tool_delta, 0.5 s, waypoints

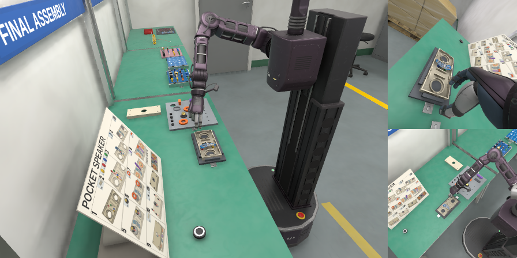R -2 564 883, -3 100 3, -15 2 -99, 49, tips 13 8 105, 20 69 105, 5 69 105, -8 33 55, -18 33 49. Base. Camera 624, -3 56 83, 100 5 0

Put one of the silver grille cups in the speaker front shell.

R474402516499504570501t500500500i500501500m500501500r500500501l500500500
